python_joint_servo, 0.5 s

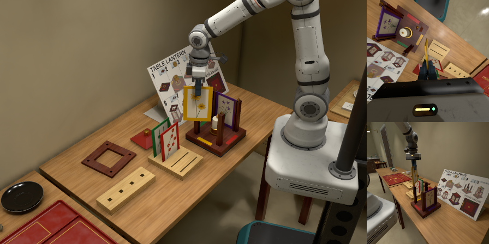R joints 2 9 122 2 49 -16, 466 -8 313, 0 2 -100, -23 97 2, 2. Torso joints 590. Base. Camera 150 1284 1193, 22 -76 -61, -96 -28 0
arm.servo_j([0.033, 0.158, 2.123, 0.032, 0.860, -0.286])
arm.gripper.move(0.002)
torso.move(0.590)
base.move(0.000, 0.000, 0.000)

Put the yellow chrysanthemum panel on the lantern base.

arm.servo_j([0.182, 0.053, 2.122, 0.004, 0.967, 0.190])
arm.gripper.move(0.000)
